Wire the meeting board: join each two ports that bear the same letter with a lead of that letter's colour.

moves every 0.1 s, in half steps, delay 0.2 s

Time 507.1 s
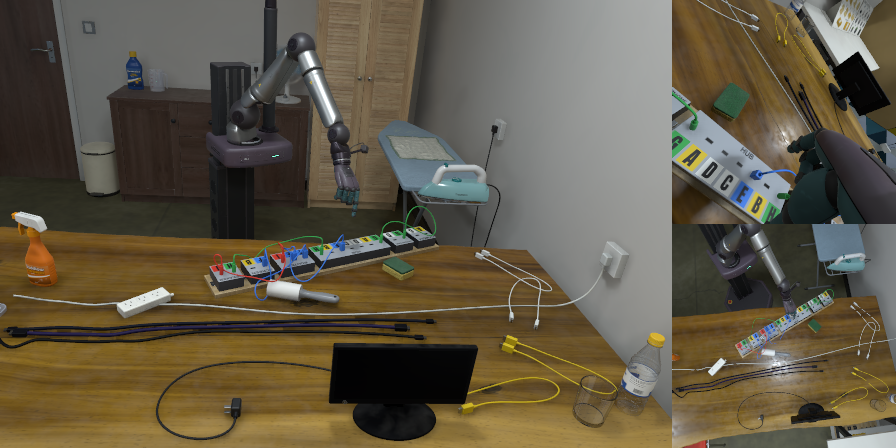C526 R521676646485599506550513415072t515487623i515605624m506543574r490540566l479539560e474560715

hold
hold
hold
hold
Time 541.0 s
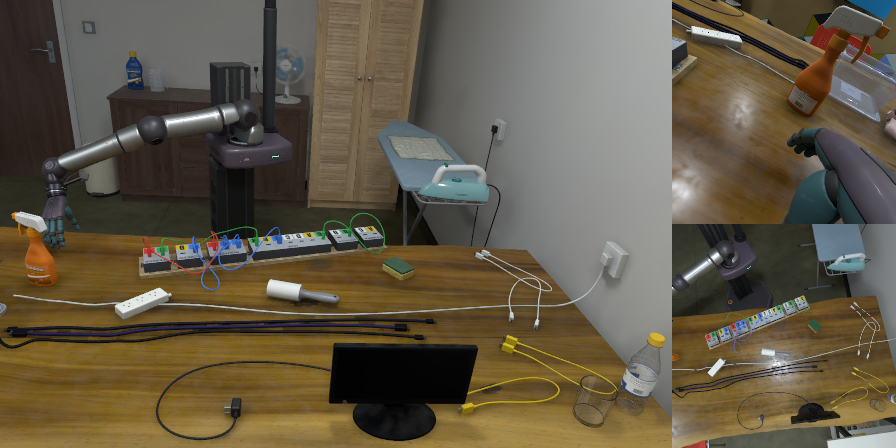C526 R289716634524597501505500400096t516475617i521620615m504617618r488621613l472615594e349634686

Rt499499499
hold
hold
hold
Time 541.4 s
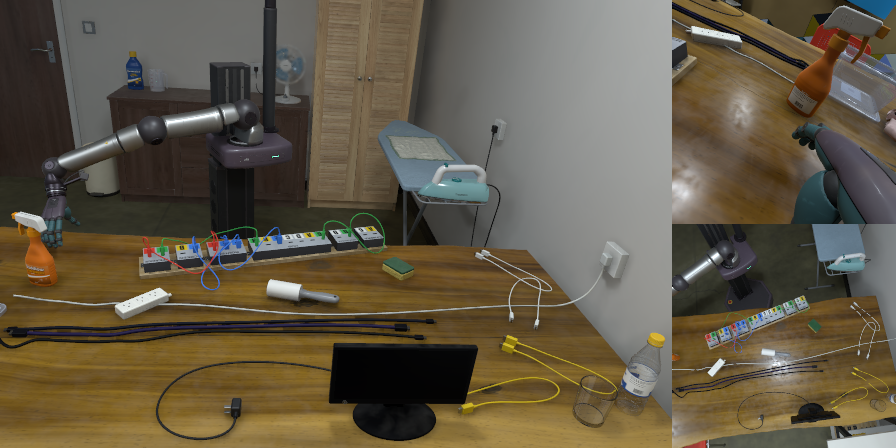C526 R289716634524597501505500400096t515469612i521624612m504624614r488625610l471620589e349634686

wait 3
R502496502
R502486502
R502474502
R502454500
R502438500
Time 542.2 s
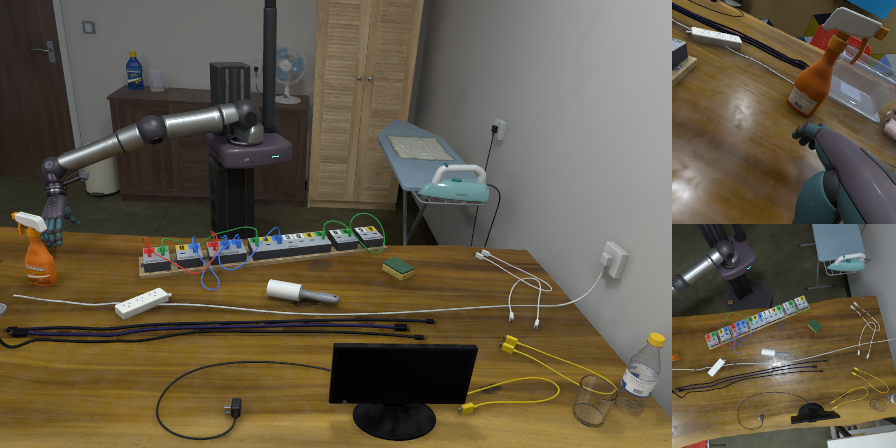C526 R289714634524597501505500400096t515469612i521624612m504624614r488625610l471621589e349633686

R502422500
R502418502
R502440502
R502468502
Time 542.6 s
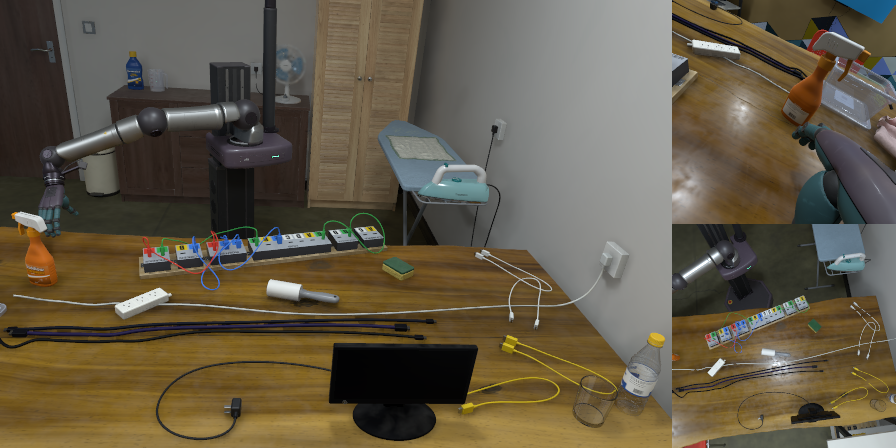C526 R289702634524597501505500400096t515469612i521624612m504624614r488625610l471621589e351623683

hold
hold
hold
hold
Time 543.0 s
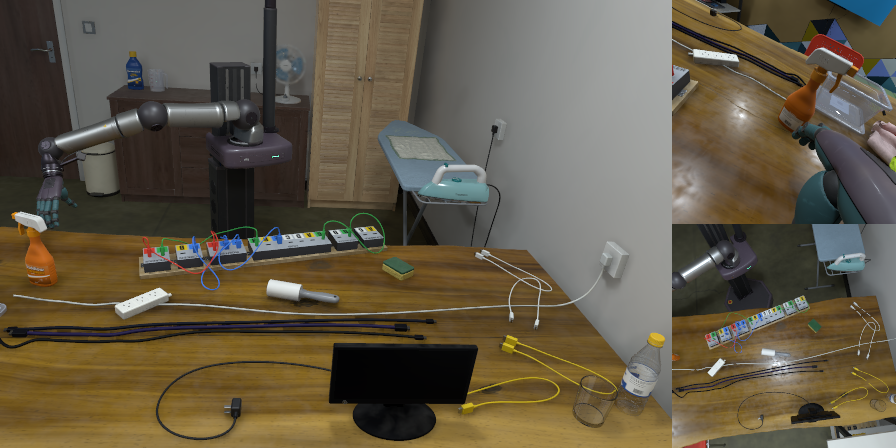C526 R289698634524597501505500400096t515469612i521624612m504624614r488625610l471621589e352621683

hold
R522486495t500504502i500498501m500499500r500496503l501497503
R544470490t500517509i500491505m500494502
R575454480500496500500t500506503i500498501m500498500
R599450475500492502500t501518508i500490504m500494502e573406446
R615454470500490502500t500494497i500502500m500500502
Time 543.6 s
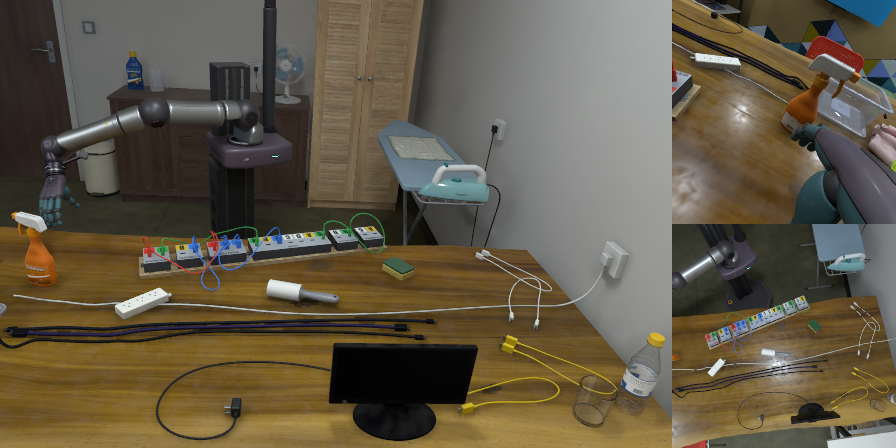C526 R295694633524597501506500400096t515480618i521618615m504620615r488621612l472618592e357613678

R622462467500488502500t500503501i500497502m500499501
R624470467500486502500t501521505i500488505m500494502
R624478465500484504500t500493496i500502499m500501500
R624484465500482504500
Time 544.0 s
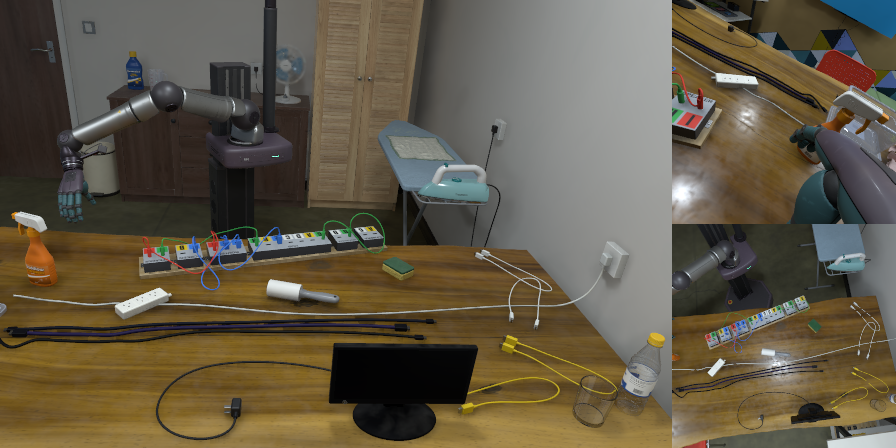C526 R318687626522597503514500401096t515491622i521610619m504616617r488621613l472618592e373597669

R626488467500482504500
R626492467500482504500
R626496467498482504500t500498499
R626502467498484502500
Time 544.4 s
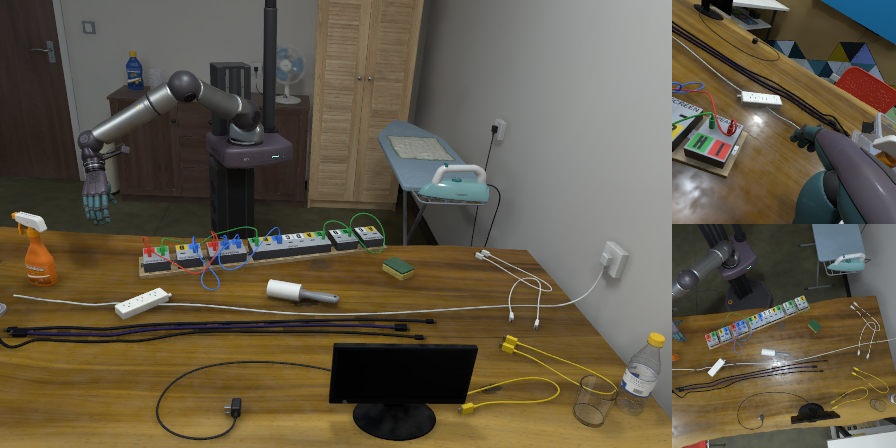C526 R337685620519598505523500403096t515474615i521620615m504620617r488621613l472618592e388588664

R624510467500486502500
R619528470500488502500
R609548472500490502500
R585576479
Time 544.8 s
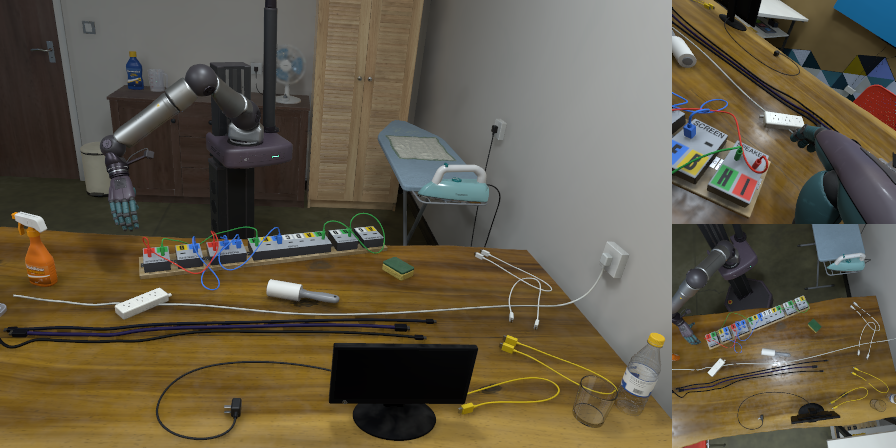C526 R359687614517598506532500405096t515473614i521620615m504620616r488621613l472618592e402583662

R561598487
R534610494
R520604497
R508584500
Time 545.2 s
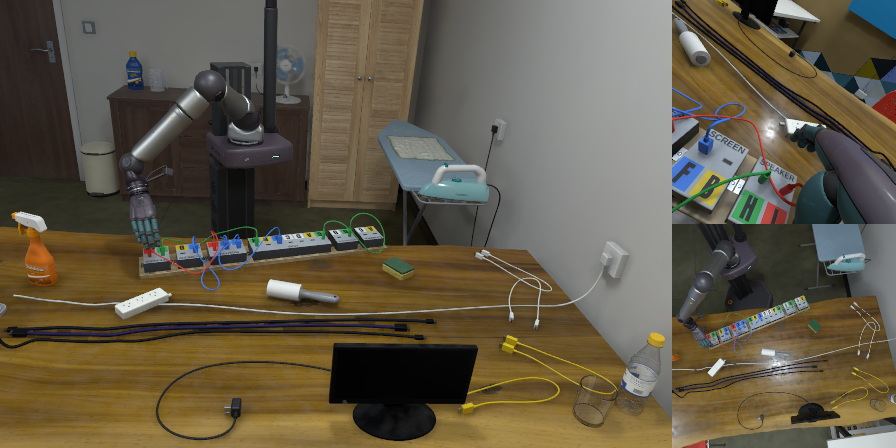C526 R372705611516598506534500406096t515473614i521620615m504620616r488621613l472618592e406590657

R504562502
R500540502
R500526502
hold
